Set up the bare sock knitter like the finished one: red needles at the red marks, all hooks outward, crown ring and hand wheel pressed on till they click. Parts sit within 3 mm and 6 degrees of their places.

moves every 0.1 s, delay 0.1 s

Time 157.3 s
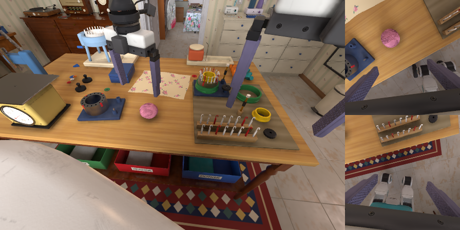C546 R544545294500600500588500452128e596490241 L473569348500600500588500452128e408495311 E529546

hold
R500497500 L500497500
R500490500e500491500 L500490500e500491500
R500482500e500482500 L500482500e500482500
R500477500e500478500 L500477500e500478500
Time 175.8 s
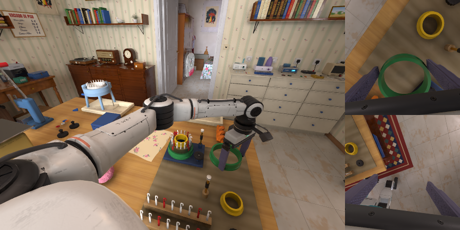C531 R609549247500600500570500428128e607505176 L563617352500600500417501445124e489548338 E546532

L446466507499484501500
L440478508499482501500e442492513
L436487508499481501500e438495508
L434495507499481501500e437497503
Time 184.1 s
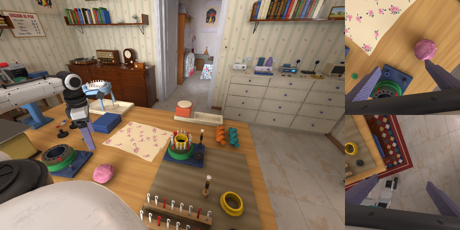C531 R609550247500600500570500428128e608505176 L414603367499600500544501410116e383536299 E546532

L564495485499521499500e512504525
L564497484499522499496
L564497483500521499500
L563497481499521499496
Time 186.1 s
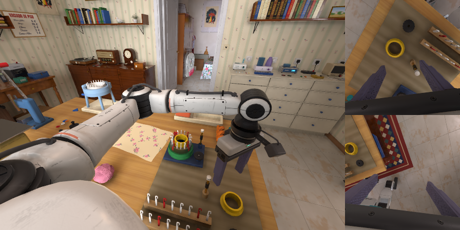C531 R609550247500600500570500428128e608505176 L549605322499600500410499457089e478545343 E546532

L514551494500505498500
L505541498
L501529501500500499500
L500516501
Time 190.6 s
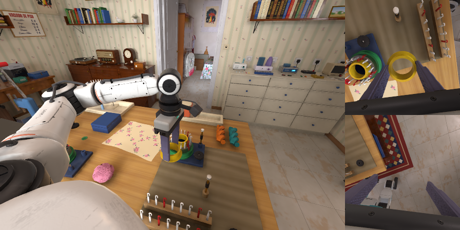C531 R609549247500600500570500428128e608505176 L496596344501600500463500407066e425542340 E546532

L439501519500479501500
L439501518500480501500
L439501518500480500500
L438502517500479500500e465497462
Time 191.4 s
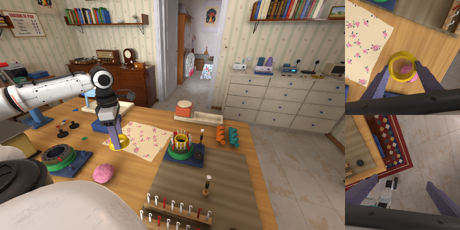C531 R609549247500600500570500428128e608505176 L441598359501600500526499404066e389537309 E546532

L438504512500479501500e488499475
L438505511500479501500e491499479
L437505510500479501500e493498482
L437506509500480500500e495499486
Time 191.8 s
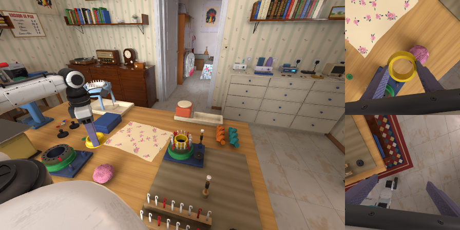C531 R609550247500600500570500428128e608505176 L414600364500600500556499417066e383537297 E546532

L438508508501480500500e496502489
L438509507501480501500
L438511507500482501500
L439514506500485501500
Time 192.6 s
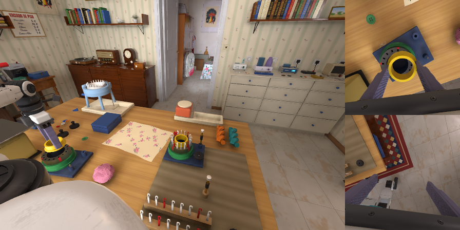C531 R609550247500600500570500428128e608505176 L363613369501600500587499450066e382538296 E546532

L494519502
L500510501
L501503500
hold
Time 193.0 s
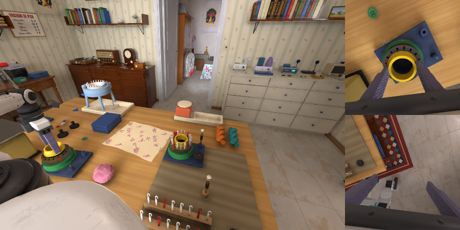C531 R609550247500600500570500428128e608505176 L360619369500600500587500450066e383541299 E546532

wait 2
L500500500
L500502500
L500504500
L501505500
L501505500
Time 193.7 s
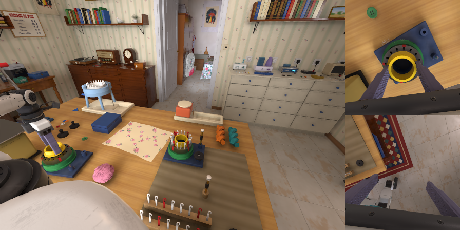C531 R609550247500600500570500428128e608505176 L360620369500600500587500450066e383541299 E546532

L500505500
L500506501
L500507500
L500509500
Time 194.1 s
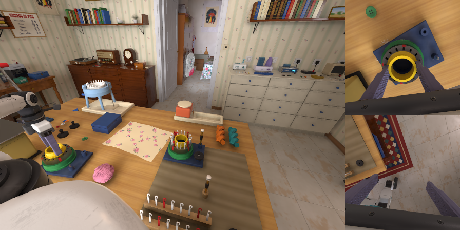C531 R609550248500600500570500428128e607505176 L359622370500600500587500450066e383542300 E546532

L500512500
L500514500
L500517500
L500519500
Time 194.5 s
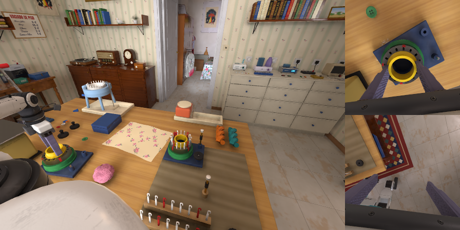C531 R609550248499600501570501428128e607505177 L359622370500600501587501450066e383542301 E546532

L500521501
L499504502
hold
L500502502
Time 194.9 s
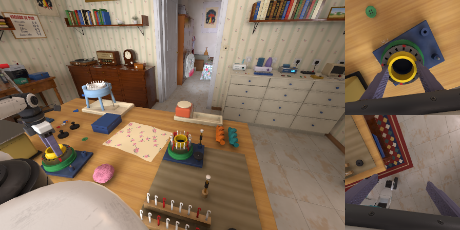C531 R609550247500600500570501428128e607505176 L359623370500600500587500451067e383542300 E546532

hold
hold
hold
L501499501
L501497501
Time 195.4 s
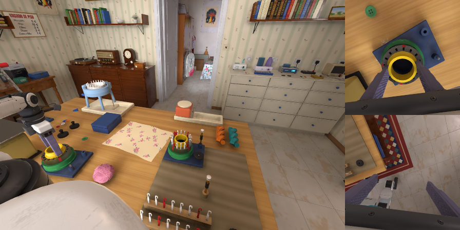C531 R609550247500600500570500428128e608505176 L359623369500600500587500451066e383542300 E546532

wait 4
L500499500500500500500
hold
hold
R500501500
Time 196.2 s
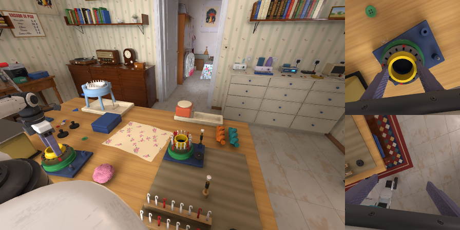C531 R609550247500600500570500428128e608505176 L360623369500600500587500451066e383542299 E546532

L500500500
hold
hold
hold
L500500500500500500510
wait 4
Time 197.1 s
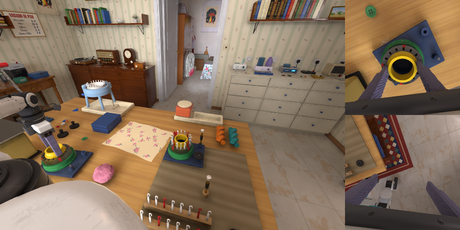C531 R609550247500600500570500428128e608505176 L360623369500600500587500451077e383542299 E546532

hold
L500497500
L500488500
L502479500
L510476501
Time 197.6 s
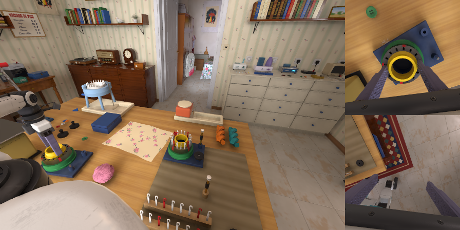C531 R609550247500600500570500428128e608505176 L360620369500600500587500450076e383541299 E546532

L521479502500501500500
L537483503500503500500
L550487503500504500491
L559490503500507500500
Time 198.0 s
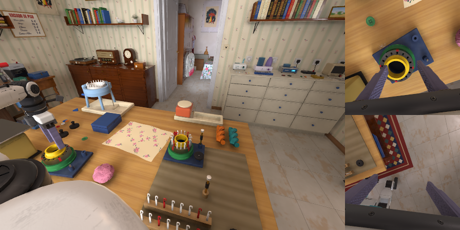C531 R609550247500600500570500428128e608505176 L369611370500600500586501449076e382538296 E546532

L563492501499510499500
L564494499499513499500
L565495498500515499500
L565496496500515499500e505504513
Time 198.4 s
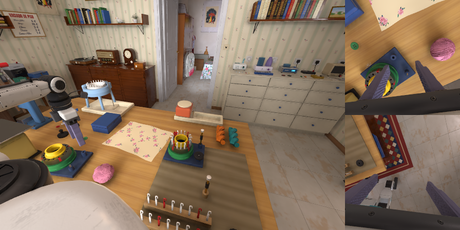C531 R609550247500600500570500428128e608505176 L396607371499600500578501437067e383536297 E546532

L564496494499515499500e507506517
L564497492499515499500
L564498489500515499500
L563498486500515499500
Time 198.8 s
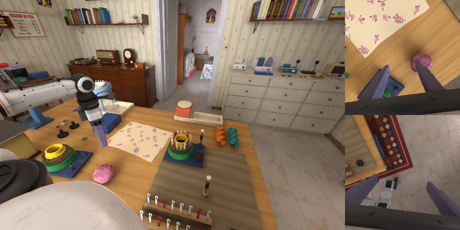C531 R609550247500600500570500428128e608505176 L424606368499600500561501421067e386537304 E546532

L563498485499515499500
L562498483499515499500
L562499480500515499500
L560499477500515499500
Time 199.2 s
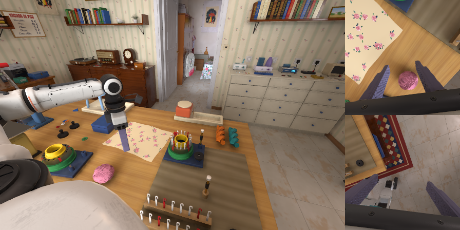C531 R609550247500600500570500428128e608505176 L452605362500600500541500409067e393538316 E546532

L559499476499515500500
L559499474499515500500
L558499472500515499500
L557500469500515499500
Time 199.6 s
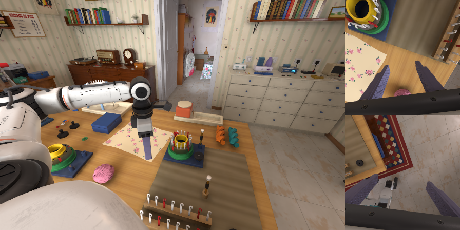C531 R609550247500600500570500428128e608505176 L479604351499600500519500402067e407541330 E546532

L555500467500515499500e549503527
L554500465500516499500
L553499464499515499500
L552500462499515500500
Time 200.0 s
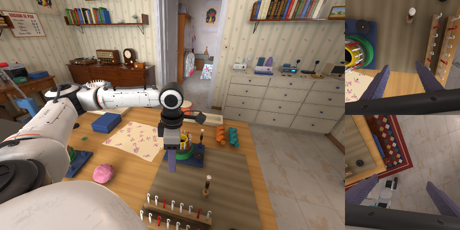C531 R609550247500600500570500428128e608505176 L503604336500600501496501400067e429543342 E546532

L551501460500515500500
L549503458500515499500e560502504
L547506457499515499500e560501498
L545513457499514499500
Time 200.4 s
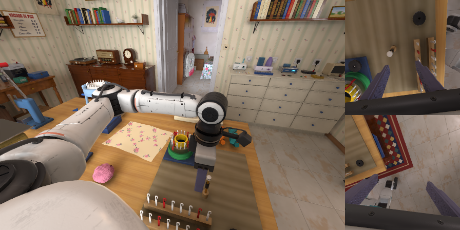C531 R609550247500600500570500428128e608505176 L525604319499600500473500404067e457545346 E546532

L542521457500513499500
L537531461500511499500
L530540467500508499500
L520545477499505499500
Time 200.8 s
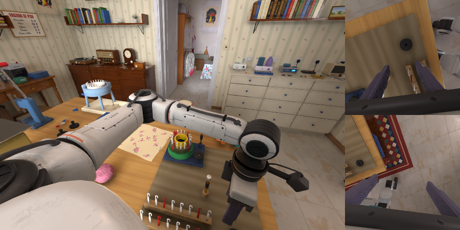C531 R609549247500600500570500428128e608505176 L544613301499600501455500411067e482549341 E546532

L511544487
L505534495500501499500
L502522499
L500511500
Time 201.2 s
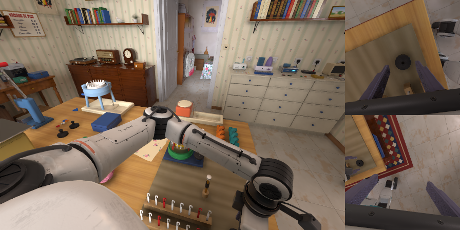C531 R609549247500600500570500428128e608505176 L550631293499600500450500413067e489558336 E546532

hold
hold
hold
L500506500e500498500
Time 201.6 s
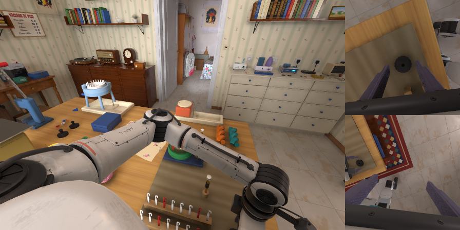C531 R609549247500600500570500428128e608505176 L550633293500600500450500413067e489560336 E546532

L499512499e500502499
L499514499
L500512499
L500507500
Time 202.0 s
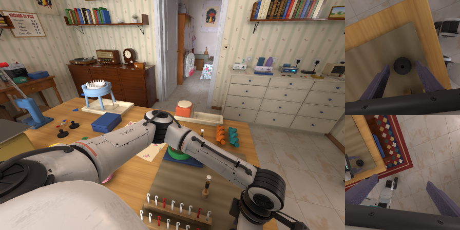C531 R609550247500600500570500428128e608505176 L550638293500600500450500413067e489561336 E546532

hold
hold
L500500500500500500460
L500500500500500500460
L500500500500500500460
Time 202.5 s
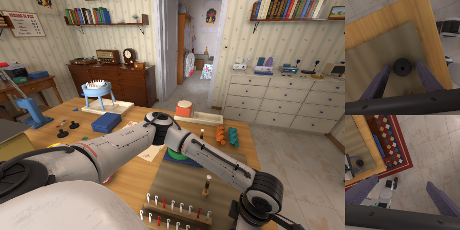C531 R609550247500600500570500428128e608505176 L550640293500600500450500413067e489562335 E546532

hold
L500500500500500500460
L500500500500500500490
L500499500500500500490
L500499500500500500490
L500500500
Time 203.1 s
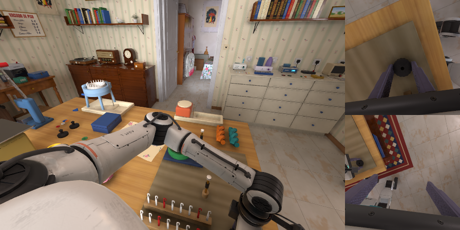C531 R609550247500600500570500428128e608505176 L550640293500600500450500413046e489562335 E546532

hold
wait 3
L500490500
L500478501500499500500
L497464504500497500500
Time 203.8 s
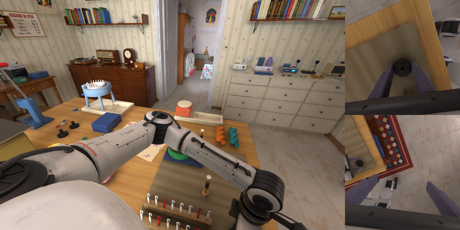C531 R609550247500600500570500428128e608505176 L550637293500600500450500413046e489562336 E546532

L493453508500495500500
L486449518500489500500
L478452528500483501500e471474516
L469461537499478501500e459479516
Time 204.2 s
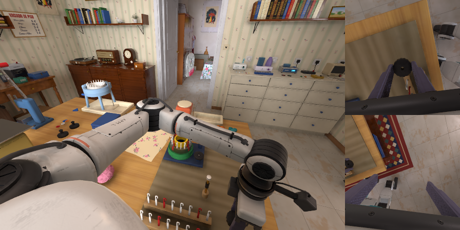C531 R609550247500600500570500428128e608505176 L545616299501600500462501407046e484553340 E546532

L462472543500473501500e448485515
L457484545500471501500e442490511
L454492545500471501500e438494506
L453497544500471501500e438496500
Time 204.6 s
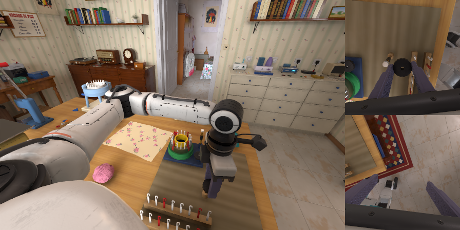C531 R609550247500600500570500428128e608505176 L528605318501600500502500400046e462545346 E546532

L451499542500471501500
L448501540500471501500
L446501538500471500500
L445501535501471501500
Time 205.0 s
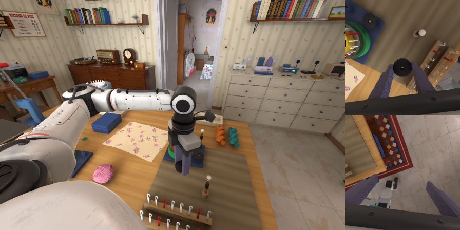C531 R609550247500600500570500428128e608505176 L506606336501600499545499411046e434545344 E546532

L443501532501471501500
L442501529500471501500
L440501526500471500500
L439502522500471500500
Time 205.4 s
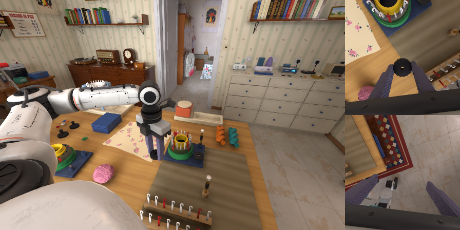C531 R609550247500600500570500428128e608505176 L480606349500600500579499439046e410542332 E546532

L438503519500471501500e462493464
L437503516500471501500e468495463
L437503514500471501500e472496463
L436505510500471501500
